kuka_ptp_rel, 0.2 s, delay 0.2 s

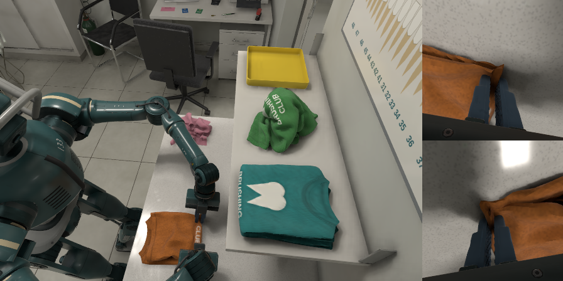R joints 71 35 -71 78 -87 87 -49, 523 -142 932, -11 35 -93, -99 0 12, 6. L joints 87 13 -97 67 -72 71 -39, 521 -19 931, -12 -33 -94, 99 -1 -12, 9. Torso joints 408. Base. Camera 583 -357 1813, -4 62 -78, 100 6 0

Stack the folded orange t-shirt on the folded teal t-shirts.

R: PTP_REL {A1 1.41, A2 1.66, A3 1.02, A4 3.67, A5 0.44, A6 0.79, A7 2.07}
R: GRIP(4.2)
L: PTP_REL {A1 2.42, A2 1.44, A3 0.65, A4 3.66, A5 -0.39, A6 0.39, A7 2.47}
L: GRIP(7.7)
